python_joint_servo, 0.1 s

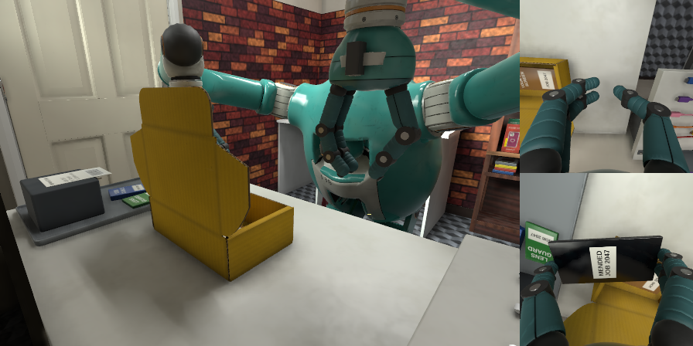R joints 126 57 -71 92 102 -99 -51, 544 -109 87, -1 1 -100, -43 90 1, 126, tips 0 -79 143, 12 77 144, -12 77 144. L joints 130 74 -68 94 107 -107 -37, 528 230 159, 0 1 -100, 1 100 1, 19, tips 0 19 145, 12 -18 146, -12 -18 147. Torso joints 298. Base. Camera 851 371 252, -69 -66 -30, -69 72 -2
right.servo_j([2.207, 0.999, -1.231, 1.603, 1.781, -1.731, -0.894])
right.gripper.move(0.126)
right.move_thumb(0.000, -0.079, 0.143)
right.move_index(0.012, 0.077, 0.144)
right.move_middle(-0.012, 0.077, 0.144)
left.servo_j([2.273, 1.295, -1.187, 1.649, 1.867, -1.875, -0.649])
left.gripper.move(0.019)
left.move_thumb(0.000, 0.019, 0.145)
left.move_index(0.012, -0.018, 0.146)
left.move_middle(-0.012, -0.018, 0.147)
torso.move(0.298)
base.move(0.000, 0.000, 0.000)

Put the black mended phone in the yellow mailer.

right.servo_j([2.256, 0.837, -1.261, 1.443, 1.766, -1.721, -0.645])
right.gripper.move(0.124)
right.move_thumb(0.000, -0.054, 0.150)
right.move_index(0.012, 0.058, 0.150)
right.move_middle(-0.012, 0.056, 0.150)
left.servo_j([2.271, 1.297, -1.187, 1.651, 1.867, -1.873, -0.649])
torso.move(0.299)
